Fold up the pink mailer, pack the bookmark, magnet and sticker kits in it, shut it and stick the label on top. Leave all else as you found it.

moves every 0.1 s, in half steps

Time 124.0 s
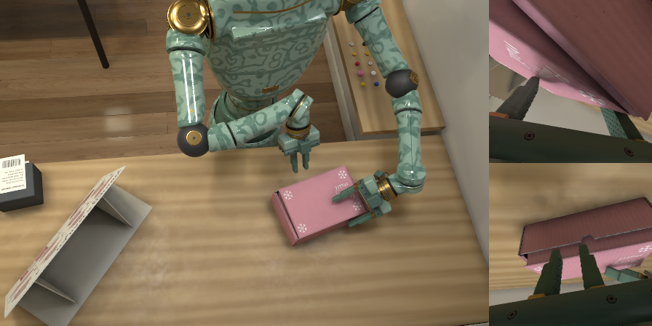C565 R560781378519587454593500538024e483743380 L592790347424557469558540429081e634748436

R474482504 L505520505480514491500
R488490504 L505516503487508494500
L503508504495504497500
hold
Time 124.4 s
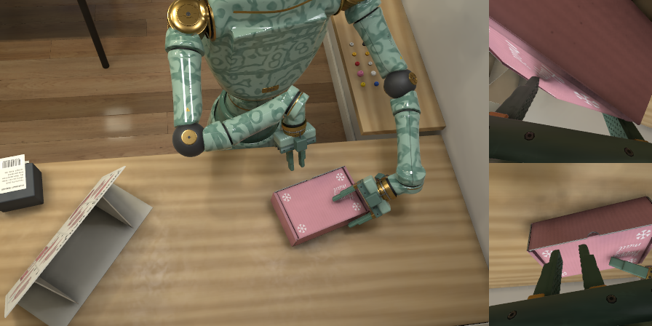C565 R558779379519587454593500538024e480741379 L593792348423556469555534424082e633750436

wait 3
R500500500
hold
hold
R492496475476480516500 L534472509504496499511
R483490450452458531500 L564440523510494497494e559464528
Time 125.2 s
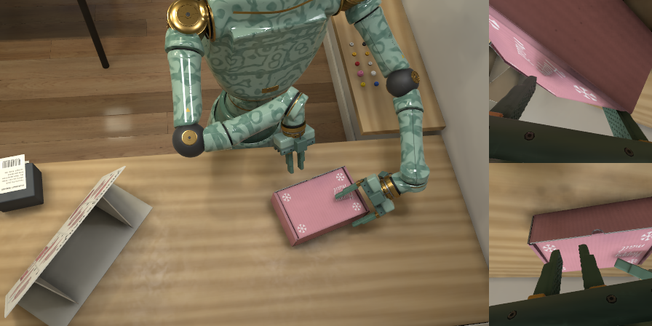C565 R556779375517582446588512546024e480741379 L597788349424557469557535426093e635749437

R482486442443448536500 L565430547507504481500e574446536
R482486444443446536500 L545442572507520461462
R480486442443448536500 L527452589506534445500
R482486444443448536500 L518456596505542433475
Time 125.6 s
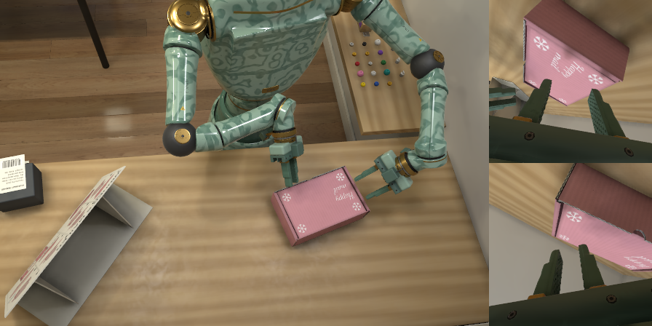C565 R553776364522562425562550560024e474738377 L605777362438576480555525420051e649736444

R484486446443448536500 L516456601504546429500
R486484447443446536500e458442490 L518454600506546428475
R487484449443446536500e462434491 L520454600506546428500
R487484451443448536500e467432493 L519454592507544432500
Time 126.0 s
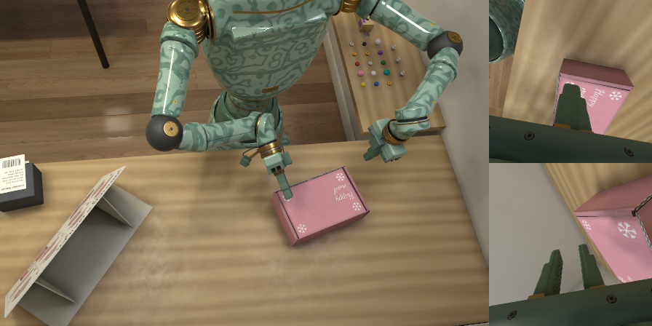C565 R550773351543532416516589543024e465727375 L609767386486599497530502405000e655721447

R487486453443448536500e458452500 L512470559504528455500
R488490457446450536500e447476508 L505488522
R492496475467468523500e461492508
R497496492487488508500e484500504 L500498500502502500500
